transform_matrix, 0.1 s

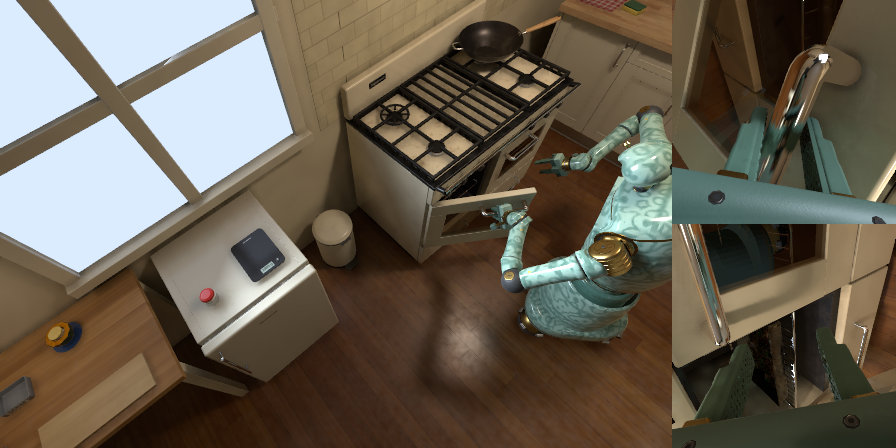R 476 -330 688, 76 -1 -65, -65 -1 -76, 52. L 542 34 679, 55 -43 -72, 56 -44 70, 28. Base. Camera 437 1122 2218, 40 -34 -85, -79 -60 -13
right matrix: 0.001 -0.646 0.763 0.476 -1.000 -0.012 -0.008 -0.330 0.014 -0.763 -0.646 0.688; gripper: 0.052
left matrix: 0.613 0.564 0.553 0.542 0.790 -0.440 -0.428 0.034 0.002 0.699 -0.715 0.679; gripper: 0.028
base: 0.000 0.000 0.000

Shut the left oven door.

right matrix: 0.002 -0.646 0.763 0.475 -1.000 -0.012 -0.007 -0.330 0.014 -0.763 -0.646 0.688
left matrix: 0.540 0.581 0.609 0.573 0.842 -0.373 -0.390 -0.004 0.001 0.723 -0.691 0.679
